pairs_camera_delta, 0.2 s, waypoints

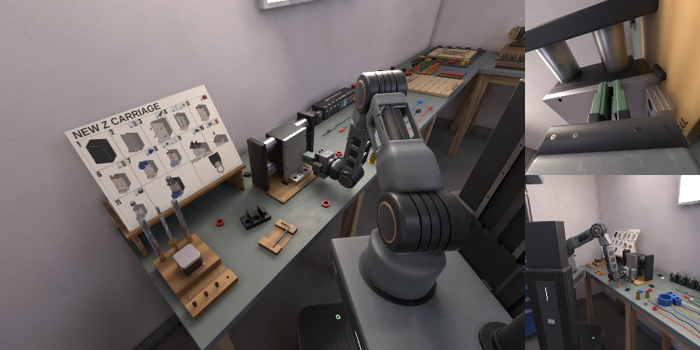R 177 -72 985, -70 -38 60, 4 82 57, 8. Base. Camera 637, -8 -79 -61

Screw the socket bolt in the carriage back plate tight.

position x=+0 y=+1 z=-1 rotation rx=-9.0 ry=-4.7 rz=+7.3 grip=+15 | base forward=+0 left=+0 turn_left=+0.0
